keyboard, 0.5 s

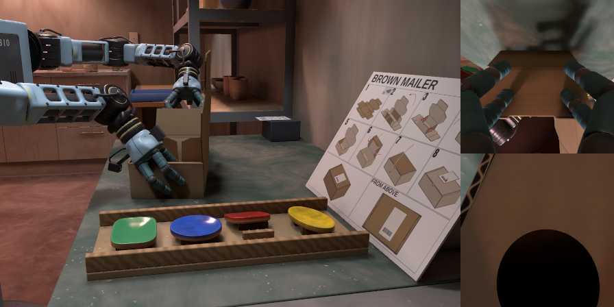R -118 275 841, 63 76 -14, 7 12 99, 3, tips 18 -12 126, 19 8 124, -19 6 126, -19 -12 130. L -129 184 1172, -1 77 -64, 100 0 -1, 55, tips 19 36 131, 19 -36 131, -19 -36 131, -19 36 131. Base. Camera 306, 0 24 97, 100 0 0

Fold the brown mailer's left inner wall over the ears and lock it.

R> x3 ring 0 0 -2 L> f5 s55 i7 e8 l10 ring 0 0 1
